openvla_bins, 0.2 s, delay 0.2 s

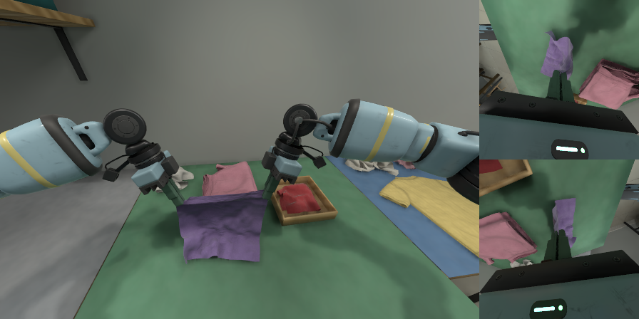R 75 95 439, -31 88 36, 10 40 -91, 2. L -160 106 419, 36 83 42, -10 -41 90, 2. Base. Head -6 34. Camera 502, 0 -82 -57

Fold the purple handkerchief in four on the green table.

127 127 147 127 128 128 0 126 127 147 126 128 128 4 128 128 128 128 128
